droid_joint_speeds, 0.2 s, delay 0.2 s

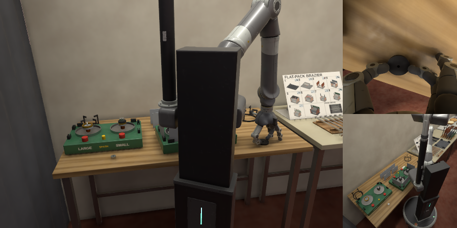R joints 28 47 -3 128 27 4 -22, 394 -196 14, 2 -1 -100, 80 -60 2, 45, tips 0 -38 160, 30 99 174, 0 30 160, -30 98 174. Torso joints 908. Base. Camera -921 -193 656, 87 35 -36, 36 -93 -3

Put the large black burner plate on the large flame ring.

[-0.05, -0.09, -0.05, 0.03, -0.02, 0.07, 0.00, 0.80, 0.000, 0.000, 0.000, 0.000, -0.005, 0.003, 0.000, 0.000, -0.007, 0.000, 0.000, 0.000, 0.000, 0.000, 0.000, 0.00]
